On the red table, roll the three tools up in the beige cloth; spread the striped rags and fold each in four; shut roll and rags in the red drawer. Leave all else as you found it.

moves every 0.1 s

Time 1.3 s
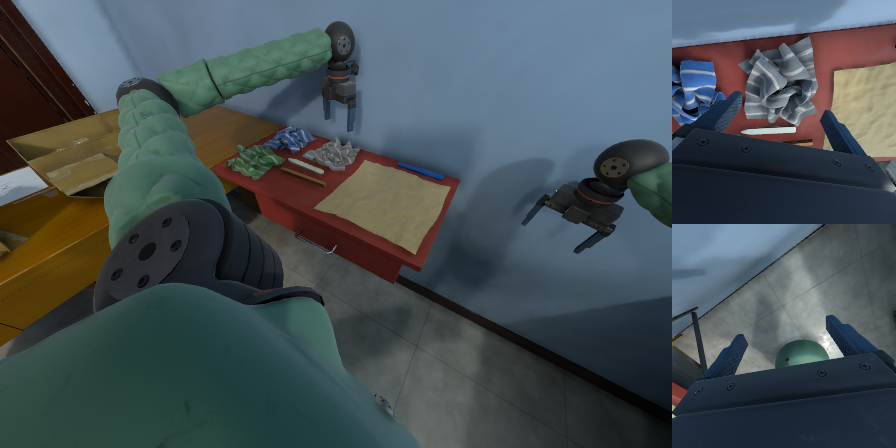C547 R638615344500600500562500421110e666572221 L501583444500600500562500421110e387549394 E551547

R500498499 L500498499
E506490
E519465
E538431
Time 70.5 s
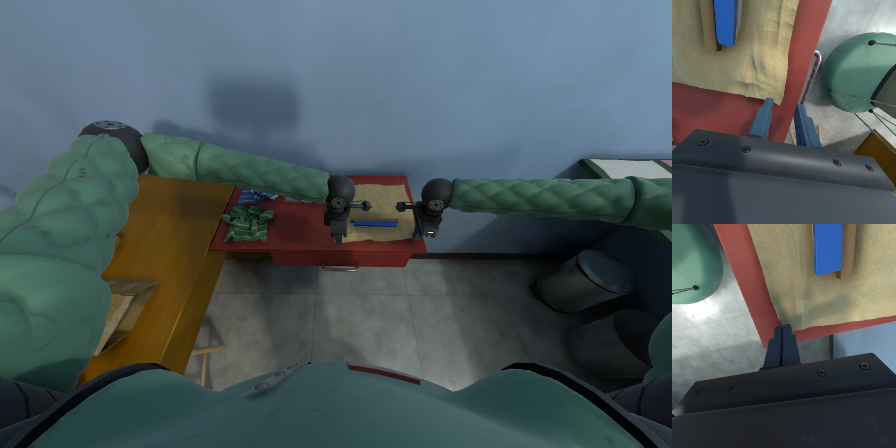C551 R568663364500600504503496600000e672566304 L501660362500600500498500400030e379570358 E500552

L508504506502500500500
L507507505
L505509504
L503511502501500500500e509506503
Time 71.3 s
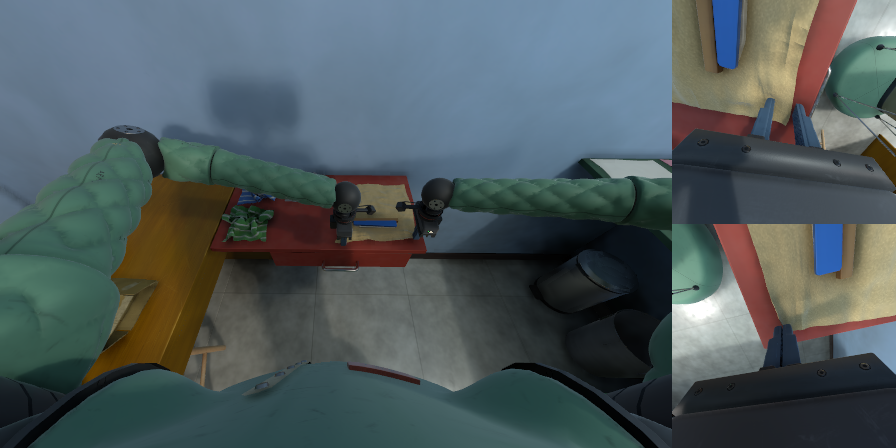C551 R568663364500600504503496600000e672566304 L504667365500600502498502400027e384574360 E500552

L499500499
L499499499500500500497
hold
hold
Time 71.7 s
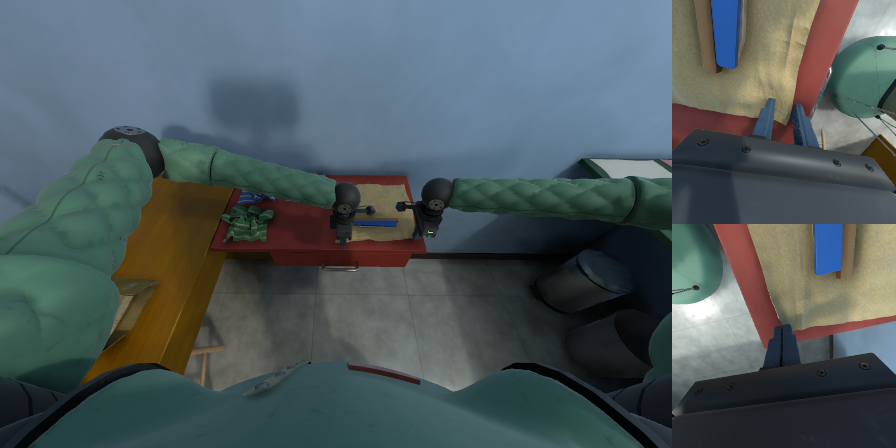C551 R568663364500600504503496600000e672566304 L504668365500600502498502400024e384574360 E500552

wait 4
L500501499500500500503
hold
hold
L499501499
hold
L499502500500500500492
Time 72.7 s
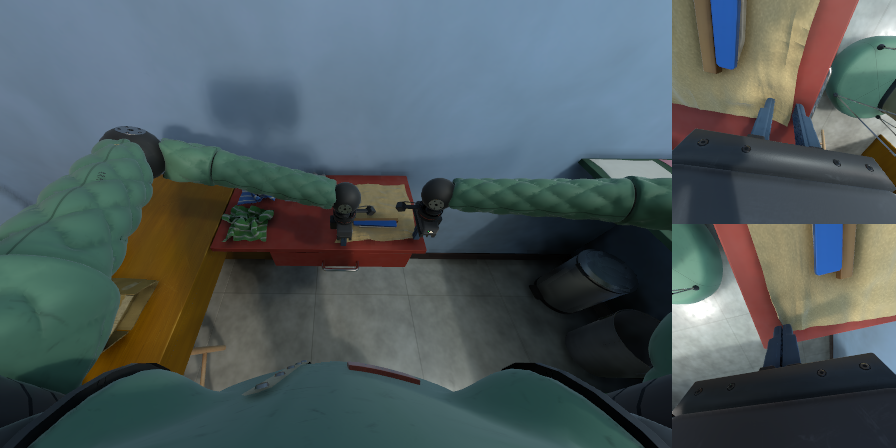C551 R568663364500600504503496600000e672566304 L505668365500600502498502400027e385574360 E500552

L499501502
L499501502
hold
L499501500497500499500
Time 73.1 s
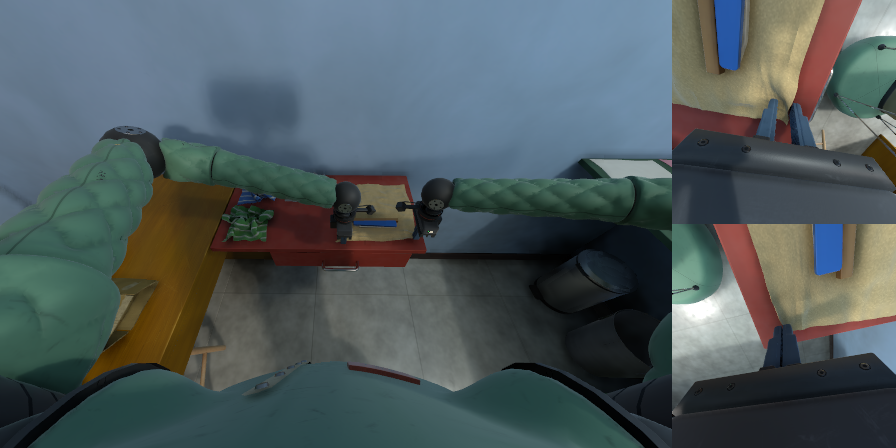C551 R568663364500600504503496600000e672566304 L505668366500600502498502400019e385574360 E500552

L499500500492500500500
L499500500488500500496
L499500501486500500500
L499501500485500500500
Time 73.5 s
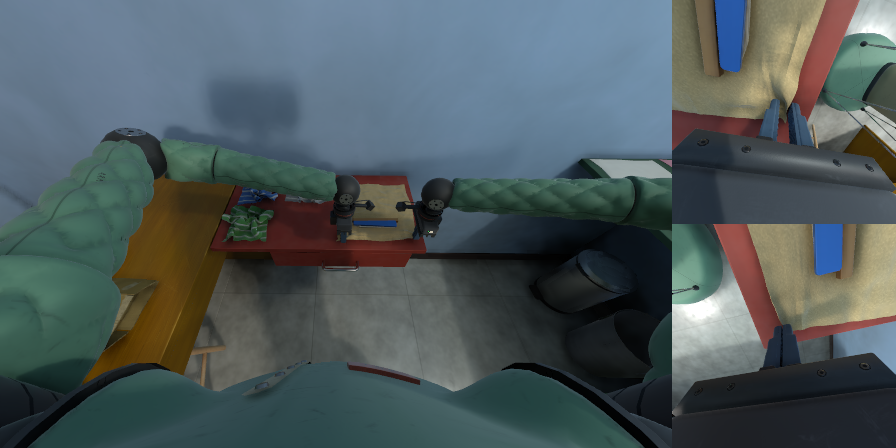C551 R568663364500600504503496600000e672566304 L505667366500599488498488401014e385575360 E500552

L499501500485500500500
L499502499488500500500
hold
hold
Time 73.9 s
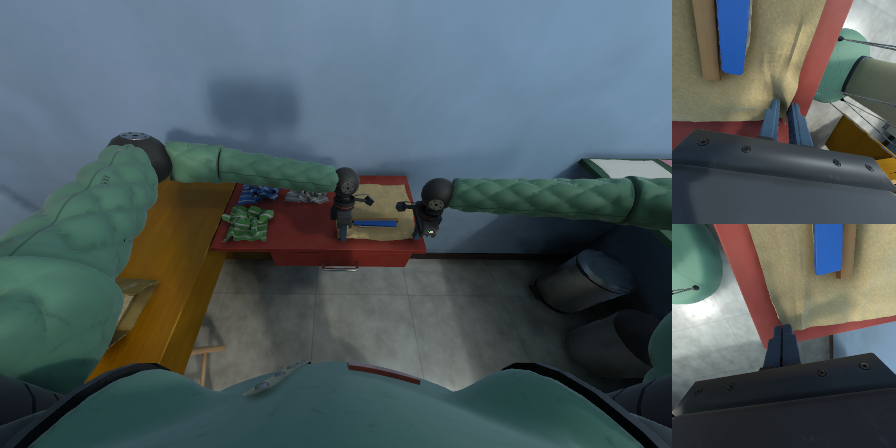C551 R568663364500600504503496600000e672566304 L505666366499596473498473404014e386577360 E500552

hold
L499502501499500499493
L499501503499500499493
L499501502499500500493
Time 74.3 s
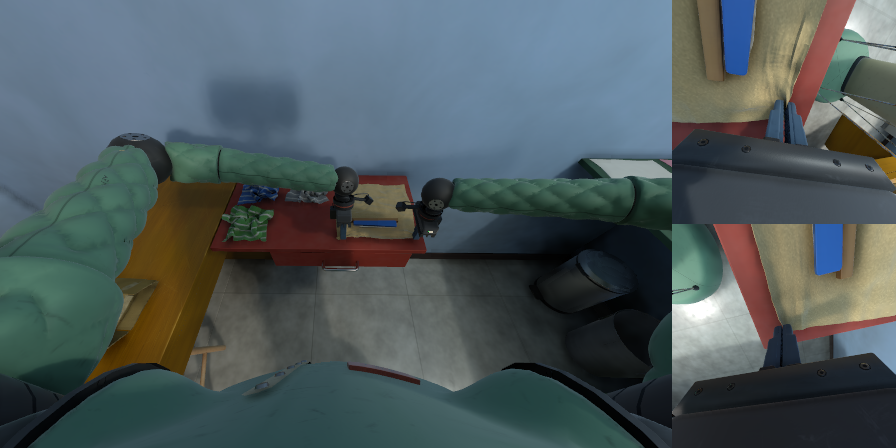C551 R568663364500600504503496600000e672566304 L504667367500596472498472404004e386578360 E500552

L499500500500500500495
hold
hold
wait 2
R499495500499500500500 L499498500
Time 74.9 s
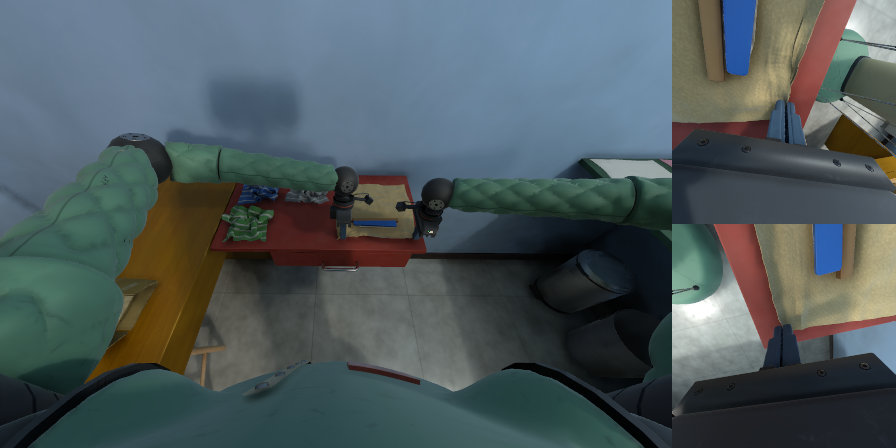C551 R568663364500600504503496600000e672566304 L504667367500596472498472404002e386578359 E500552

R499492500497500500500 L499496500499500500500
R499488501495500500500 L500492502498500500500
R499485503493500500500 L500490503497500500500
R498484505492500500500 L499489504497500500500
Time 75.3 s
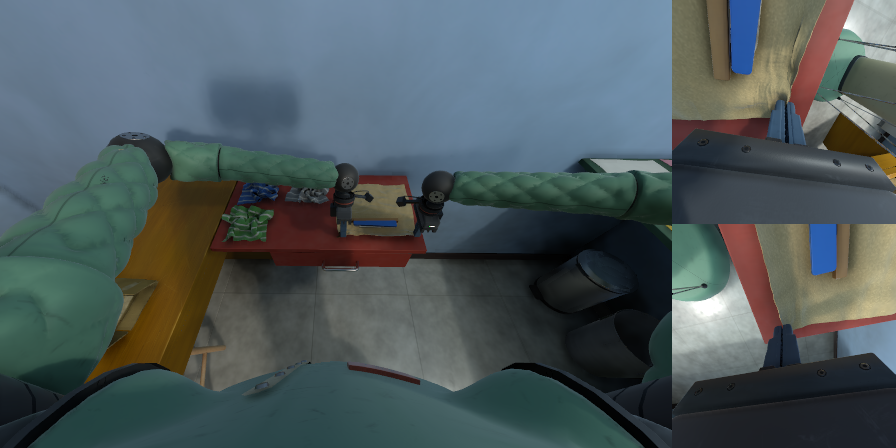C551 R568659364500600497502503600000e671564305 L505664368499595469498469405002e386577360 E500552

R498485506492500500500 L499490504497500500500
R499486507491500500500 L499489506496500500500
R499488509491500500500e489494517 L500490507494500500500
R499490510490500500500e487496519 L500491508492500500500
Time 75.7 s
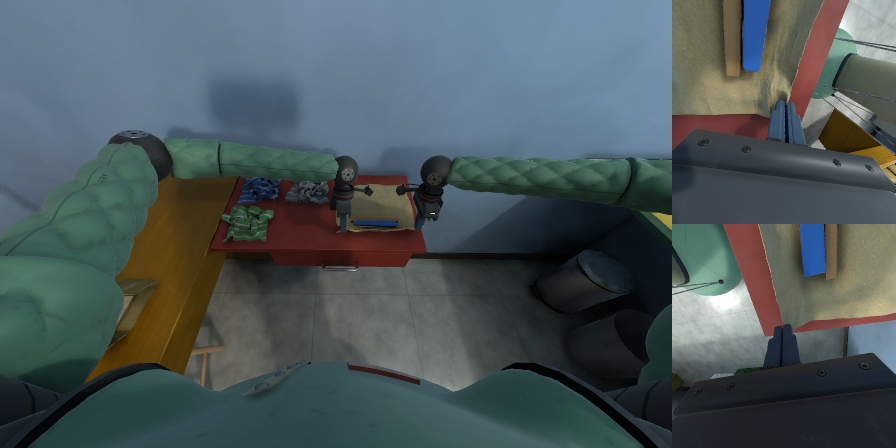C551 R568654368500599485502515599000e669562309 L504661371499593463498463407002e387576360 E500552

R498492512491500500500 L500493509492500500500
R499493512492500500500 L499494509492500500500
R498493512492500500500 L499494509492500500500e512503504
R499495512492500499500 L499495509492500500500
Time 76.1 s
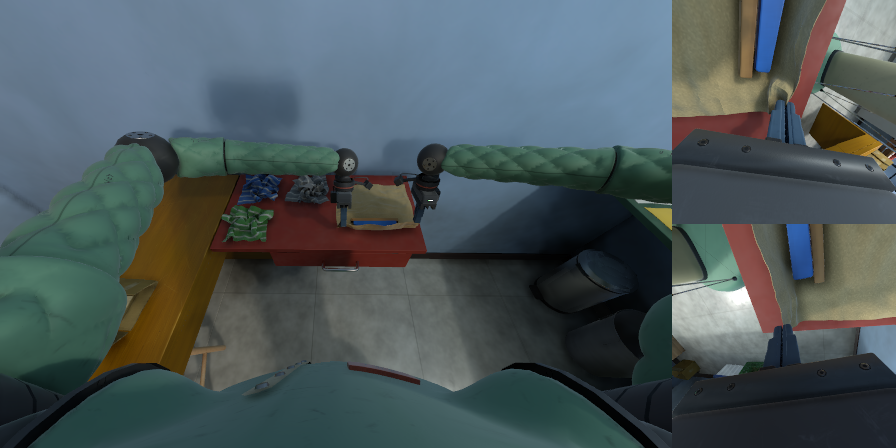C551 R568651373499596473502527596000e665561315 L505659375499588453498453412002e389577360 E500552

R499496513492500499500 L499495509492500500500
R499498513493500500500 L499497507492500500500
R499500513493500500500 L500499507493500500500
R499502512494500500500 L500501506493500500500
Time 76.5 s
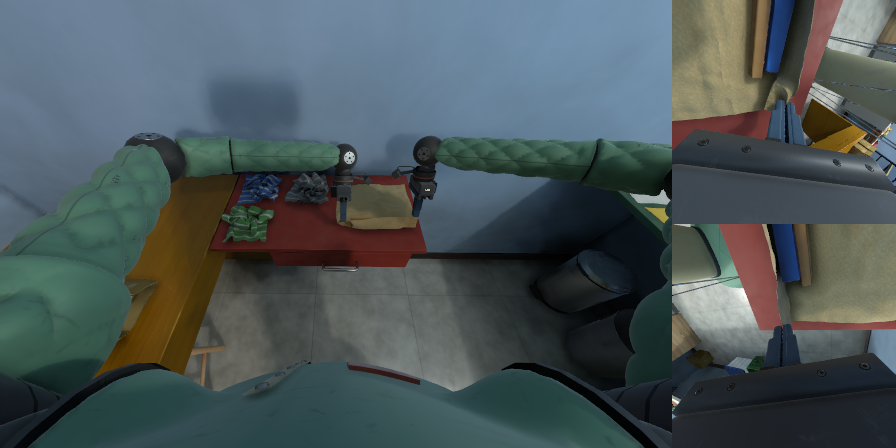C551 R568651378499592462502538592000e660562321 L505658378499582443498443418002e393579361 E500552

R499504512494500500500 L499501506493500500500
R500506512494500500500 L499502505493500500500
R499506511494500500500 L499502505493500500500
R500507510493500500500e482508517 L499502504493500500500
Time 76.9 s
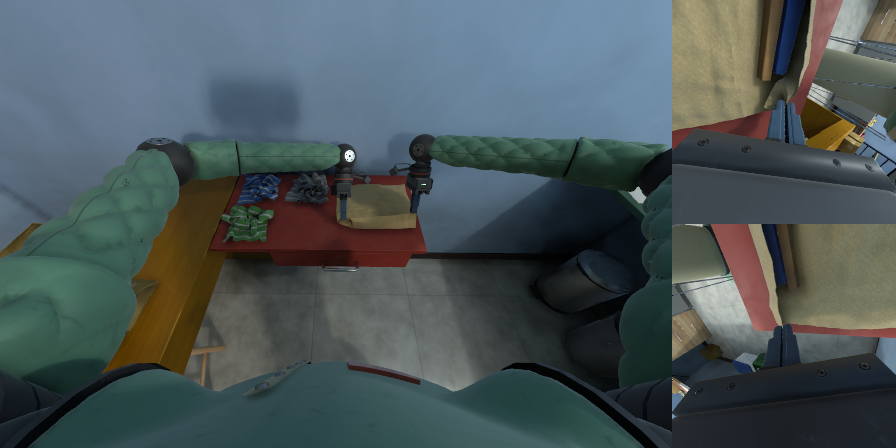C552 R568654384499589454502546589000e655564325 L505659381499576435498435424002e397582361 E500552

R499508508493500500500e480507519 L499502504493500500500
R500510507493500499500e481509517 L499503504493500500500
R499511506494500499500 L499504503494500500500
R500512505494500500500 L500503502494500500500
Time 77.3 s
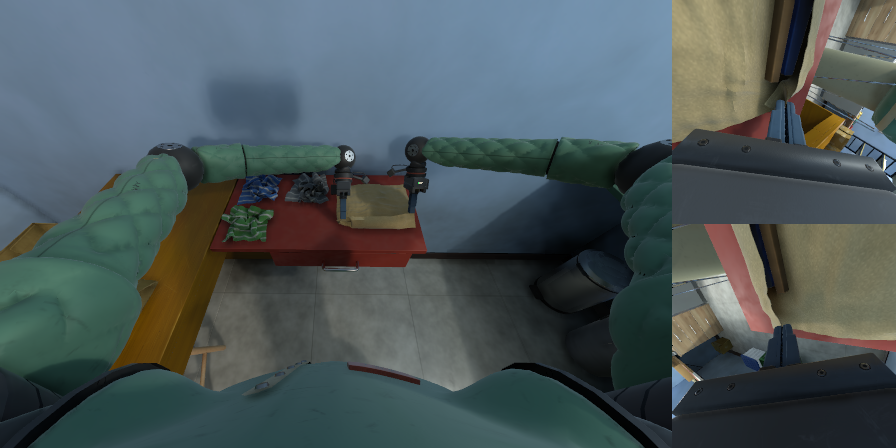C552 R568658387499583445502555583000e650567331 L505661383499569427498427431002e400586361 E500552

R500512504494500500500 L500503501495500500500
R500510502495500500500 L499503501496500500500
R499506501497500500500 L499502500497500500500
R499502500
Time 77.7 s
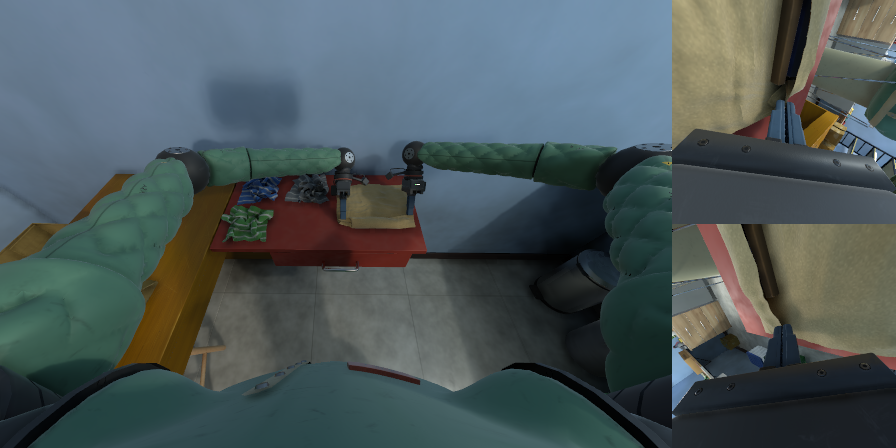C552 R568663389499579439502561579000e646570333 L505662384498564423499423436002e403588361 E500552

hold
L499498499
hold
hold
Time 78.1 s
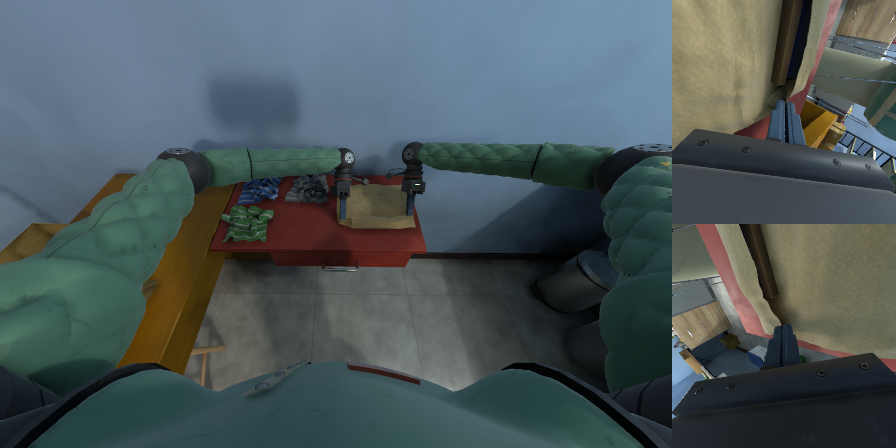C552 R568663389499579439502561579000e646571333 L505662384498564423499423436002e403589361 E500552

R500499499500500500515 L499499499500500500514
hold
hold
R499498499
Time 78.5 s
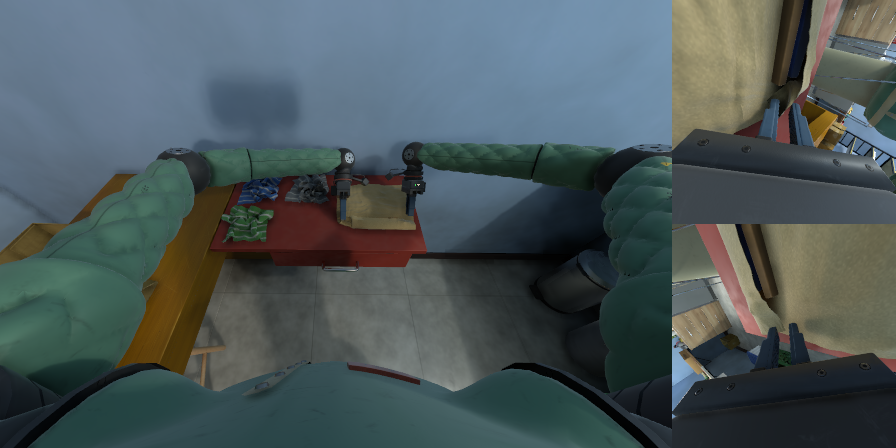C552 R568663389498579439502561579016e646571333 L505663384498564423499423436016e403589361 E500552

hold
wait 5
R499494503500500500503 L499494505500500500503e511498503
R499489508500500500507 L500489512501500500507e514495505
R499484514502500500500 L500485520503500500500e515492506
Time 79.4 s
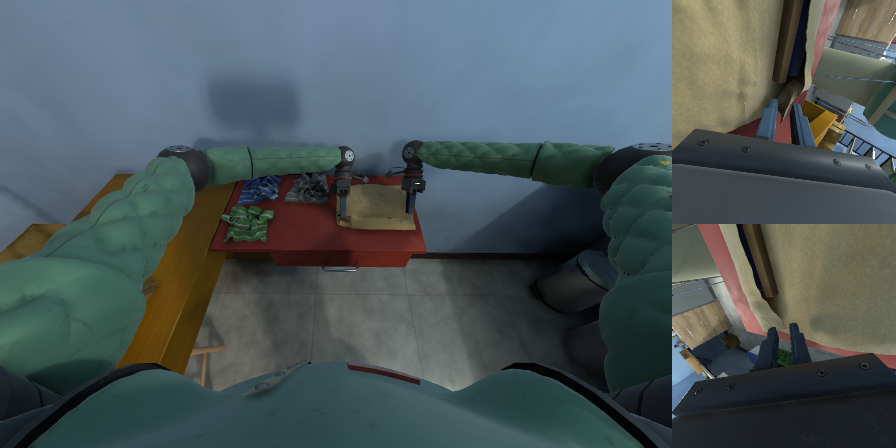C552 R568662390498579439502561579023e645570334 L505661386498564423499423436023e404587362 E500552

R499484518504500500500 L499486524505500500500e515491506
R500485520508500500500 L499487526510500499500e512487507
R500489519511500499500 L498491525515500499500
R500491518513500499500 L498493523518500500500
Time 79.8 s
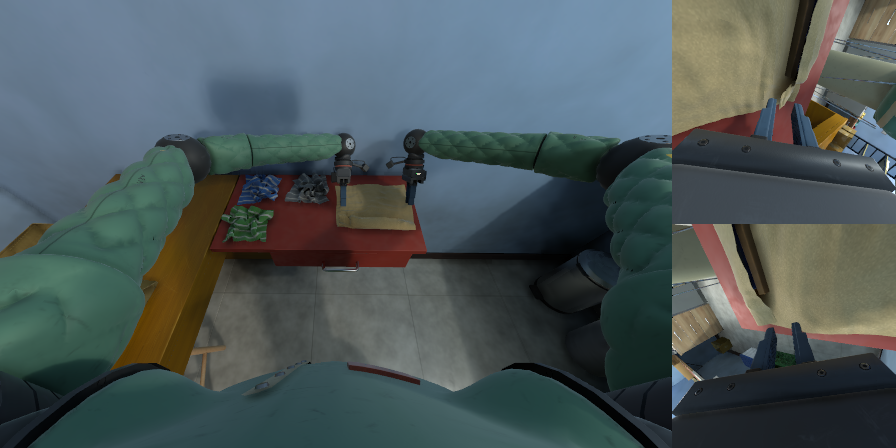C552 R568657398499585447502553585023e645567334 L505657396499573432498432427023e405580364 E500552

R500492519514500500503 L498493523519500500503
R500494519514500500500 L498495522518500500500
R500495519513500500500e497496503 L498496523518500500500
R500495520513500500500 L498497524518500500500
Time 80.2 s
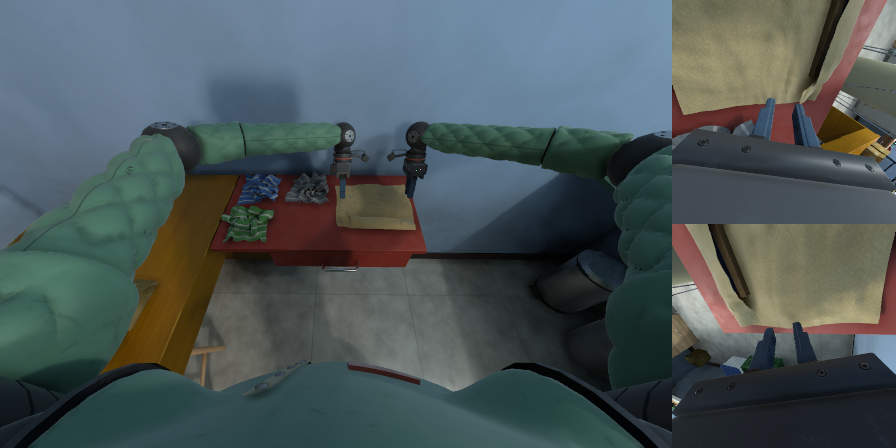C552 R569655407499593464502536593026e647564333 L505655407499588453498453412026e402574365 E500552

R500496523514500499500 L497498526519500500500e501488502
R500498524514500499500 L497499528518500499500e502490502
R500499527514500500500 L498500531518500499500
R501502531514500500500 L498502535518500500500
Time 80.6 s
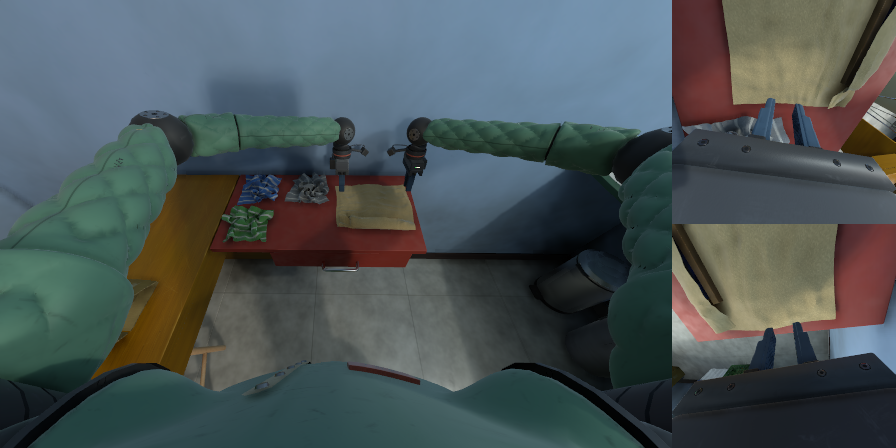C552 R570654417500598483503517598026e648562333 L504655419500597478498478403026e400568365 E500552

R501504532514500500500 L498505535517500500500
R500504527512500500500e490505508 L498505529514500500500
R500503520509500500500 L498504521511500500500
R499500510 L499500511
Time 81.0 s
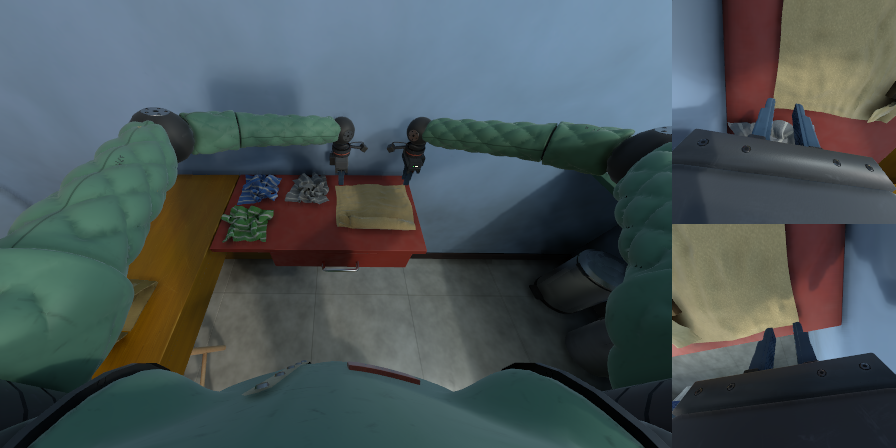C552 R570657429500600499503501600026e646563334 L504657431500600497498497400026e401567365 E500552

L499499503
hold
R500498499
hold
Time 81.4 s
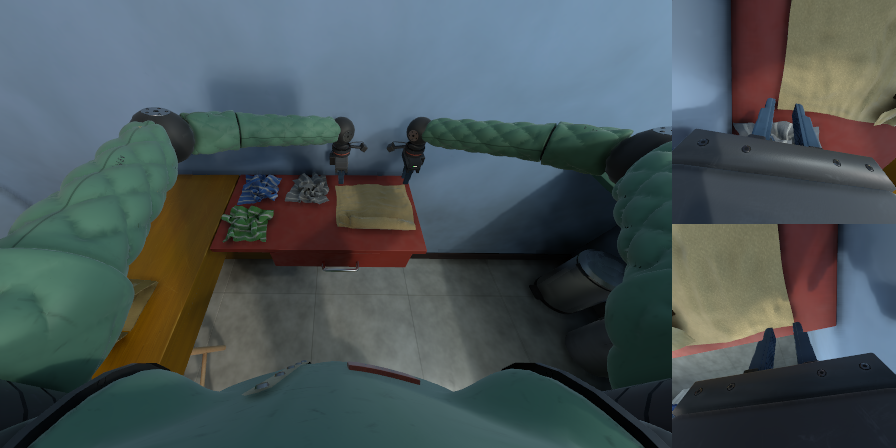C552 R570657430500600500503500600026e646563334 L504657432500600499498499400026e401567365 E500552

hold
R498501501 L498501499
R497505502 L496504499e507506501
R496509504499500499500 L494509499e507508501
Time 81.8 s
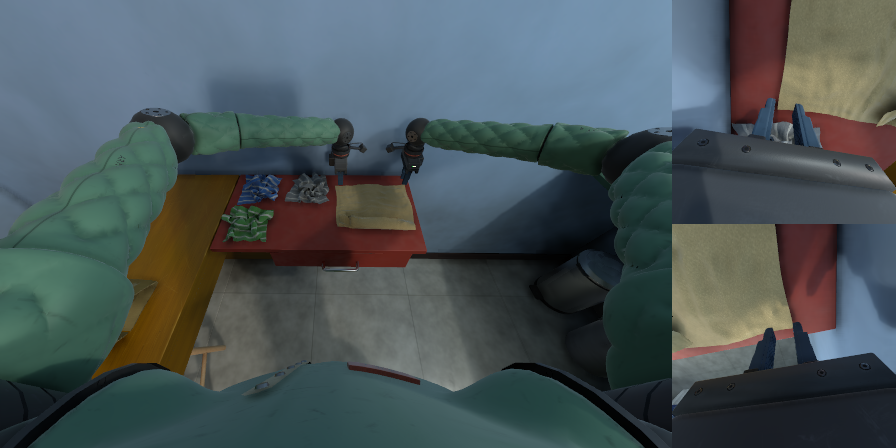C552 R570659431500600500503500600026e645564335 L503659432500600499498499400026e401567365 E500552

R496513504498500499500 L494512499499500500500e507510500
R496515502 L496515498
R498516500499500500500 L498515499
R499513499 L499512498
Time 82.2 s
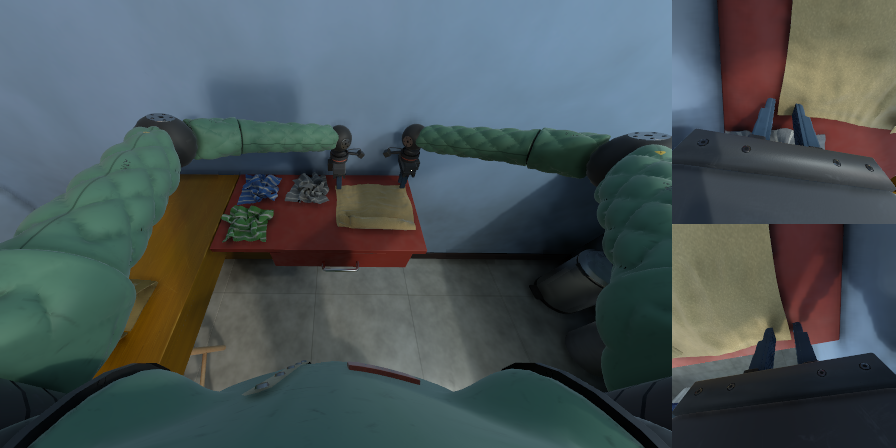C552 R569666432500600497503503600026e642567337 L502666432500600498498498400026e402570365 E500552

R500508499 L500508499
R500503499 L500503499
R499500499
hold
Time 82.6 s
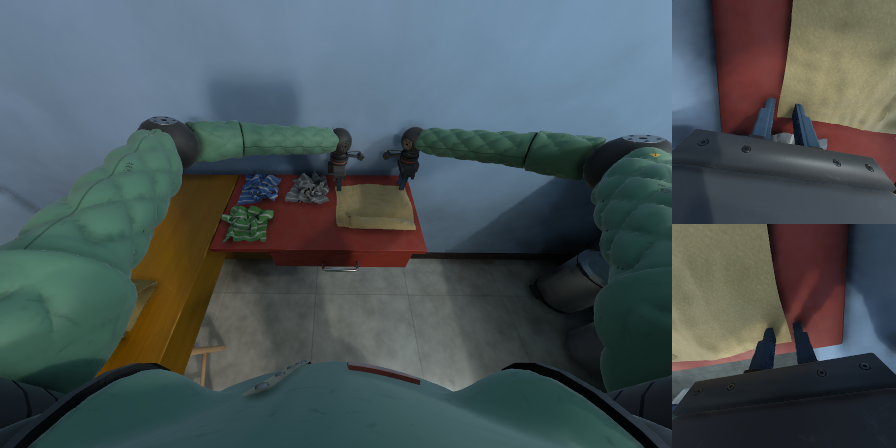C552 R569667432500600497503503600026e641569338 L502667432500600498498498400026e402572365 E500552

hold
L499499499
R500499499 L499500499
R500500499 L499501499
R499501499 L499501499
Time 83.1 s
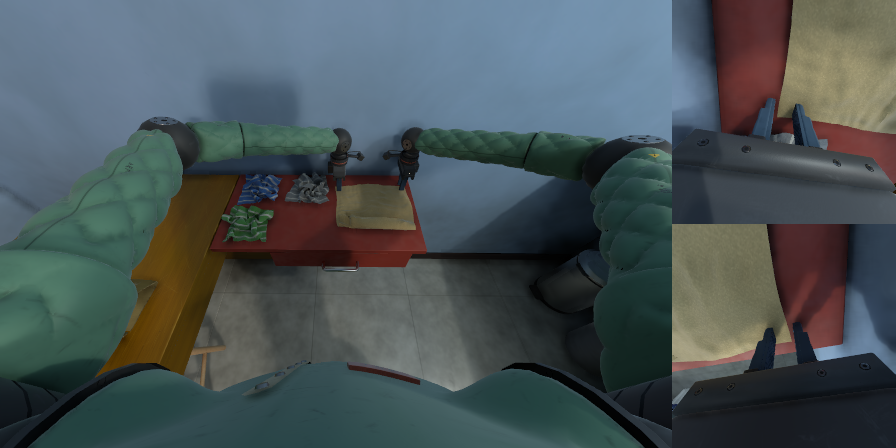C552 R569668432500600497503503600026e641569338 L502668432500600498498498400026e402572365 E500552

R499501499
R499502499
R499502499500500500492 L499502499500500500491
R499502497 L499502497
R499501495 L499501495
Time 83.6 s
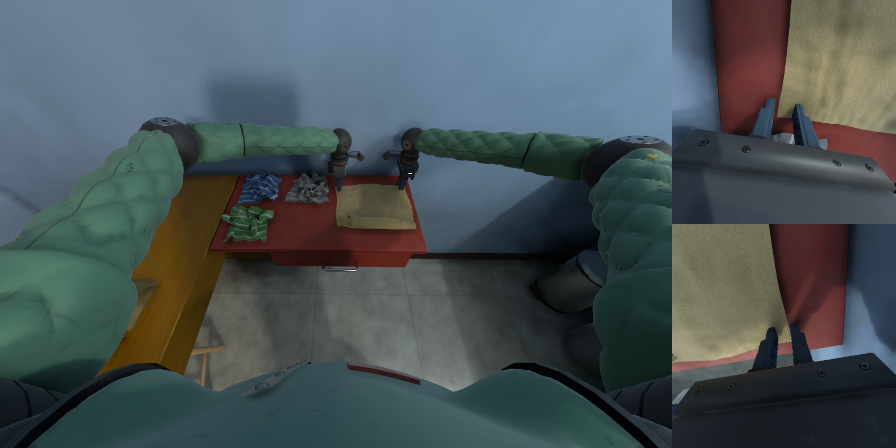C551 R569668432500600497503503600018e641569338 L502668433500600498498498400020e403572365 E500552

R499501495500500500497
R499501497501500500491 L499501497501500500500
R500500498506500500500 L499501498505500500500
R500500498511500500506 L499500498510500500497
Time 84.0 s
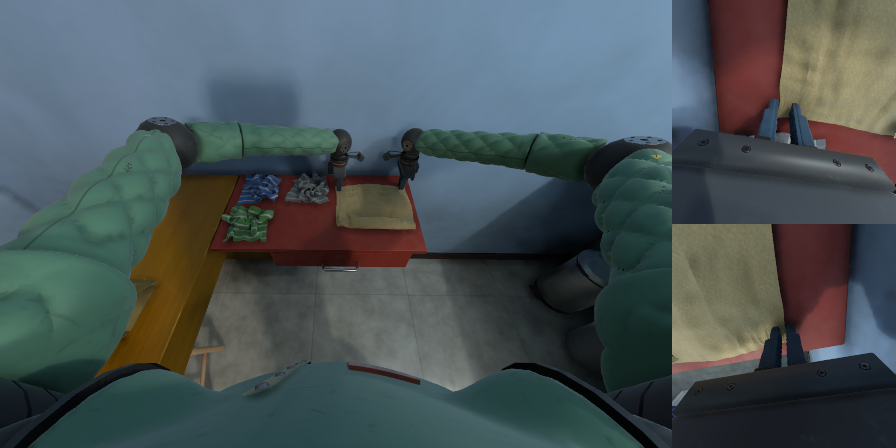C552 R569668431500600500503500600009e643569337 L502668432500600501498501400017e401572365 E500552

R500500497513500500500 L499500497514500500500
R499500497514500499500 L499500497515500500500
R499500497515500499500 L499500497515500500500
R499501498514500500500 L499501498514500499500
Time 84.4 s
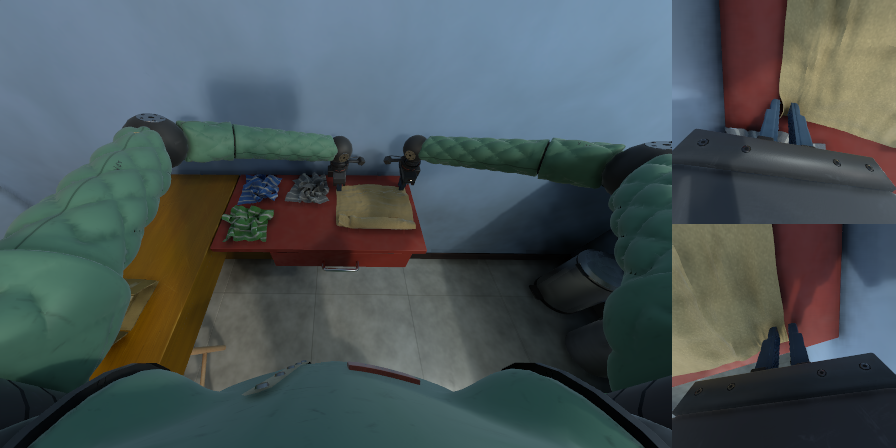C551 R569667431501598520503480598014e648569332 L502667431500598520498520402013e397569364 E500552

R500502498509500500500 L499502499509500499500
hold
hold
R499503499 L499503497500500501493
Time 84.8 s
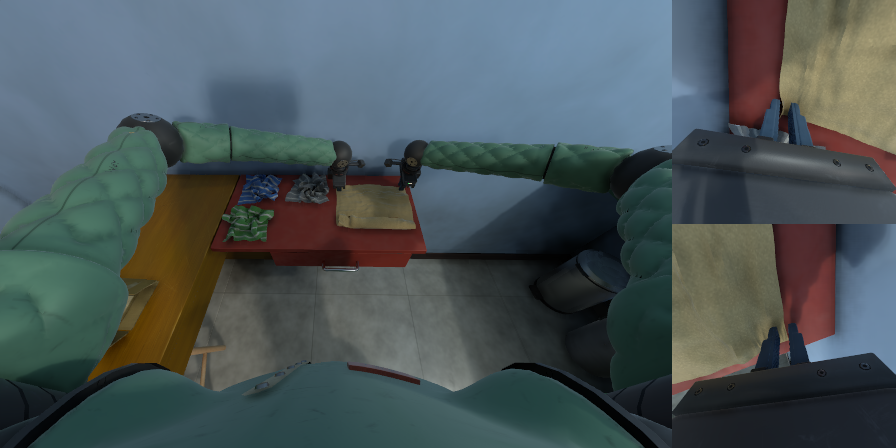C551 R569667432501596528503472596014e651569330 L502667432501596528498528404014e395569364 E500552

L498503494500500501493
L499503494500501500495
hold
L499502498500500500500
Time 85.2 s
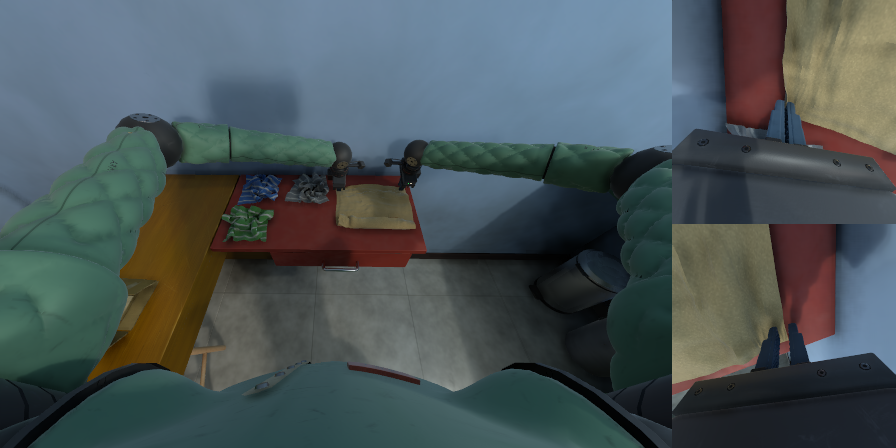C551 R569667431501596528503472596014e650569330 L502667430501596528497528404002e394569364 E500552

hold
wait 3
R500503500
R500503501499500500500
R499503503497500500500
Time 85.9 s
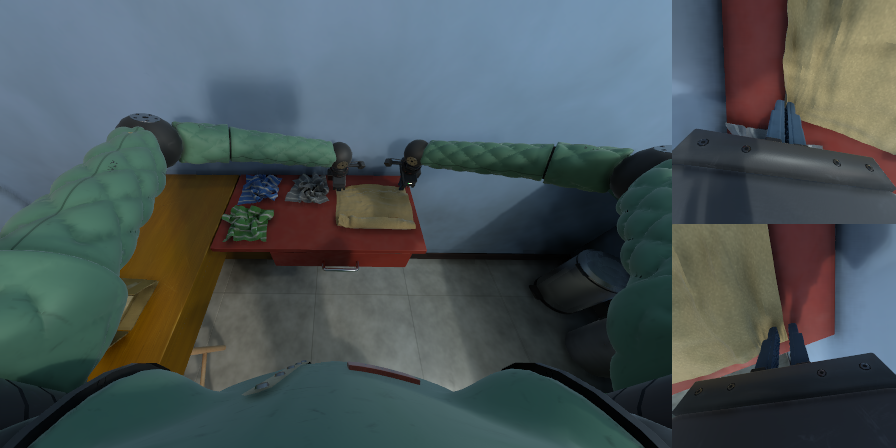C551 R569667432501596527503473596015e650569330 L502667430501596528497528404002e394569364 E500552

R499503504496500500500
R499502503495500500500
R500500502495500500500
R500498501495500500500
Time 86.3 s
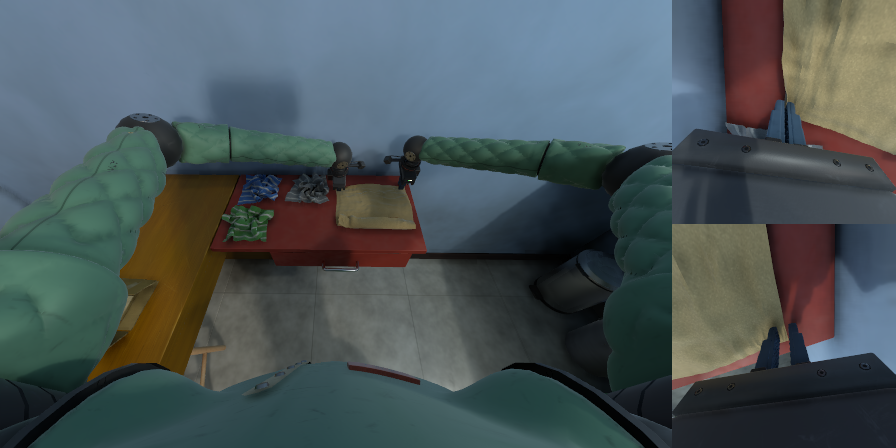C551 R569667433501598520503480598015e648569333 L502667430501596528497528404002e394569364 E500552

R499495500494499500507
R499494498491499500500
R498495496489500500512
R499497496489500500500
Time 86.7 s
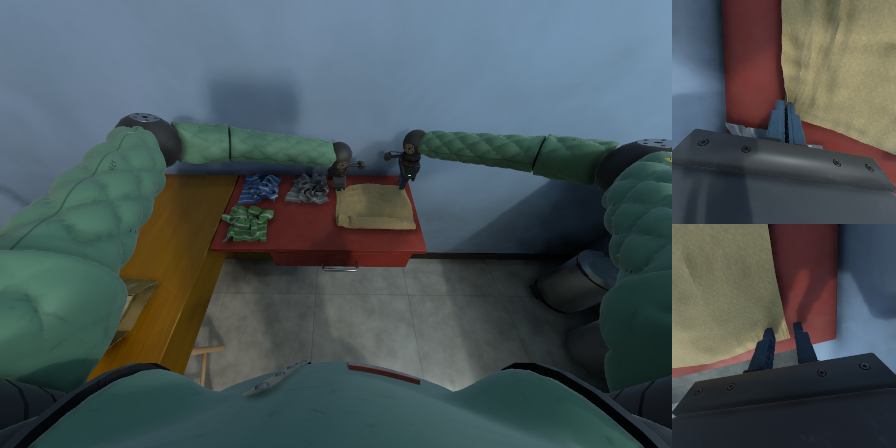C552 R569666432500600508502492600027e645569335 L502667430501596528497528404002e394569363 E500552

R499499497492500500500e485502512
R500499498496500500500
hold
hold
